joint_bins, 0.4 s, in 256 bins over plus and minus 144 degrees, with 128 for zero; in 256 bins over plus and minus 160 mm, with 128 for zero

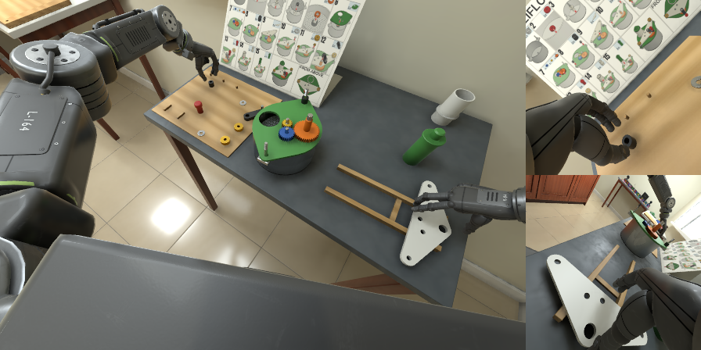R joints 105 105 -116 125 110 -59 -56, 328 -339 50, 0 0 -100, 38 92 0, 81, tips 12 -11 103, 20 90 104, 6 89 105, -8 34 55, -18 33 50. L joints 88 33 -106 39 123 -46 -35, 711 296 49, 0 -1 -100, -87 50 -1, 27, tips 13 -19 105, 20 -59 106, 6 -59 105, -9 -33 56, -18 -33 50. Torso joints 683. Base. Head 10 60. Camera 119 11 486, 49 9 -87, 17 -98 0

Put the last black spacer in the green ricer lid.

128 128 128 128 128 128 128 255 128 128 128 128 128 128 128 128 128 128 128 128 128 128 128 125 128 129 127 128 130 127 86 128 128 128 128 128 128 128 128 128 128 128 128 128 128 128 128 128 128 128 128 128
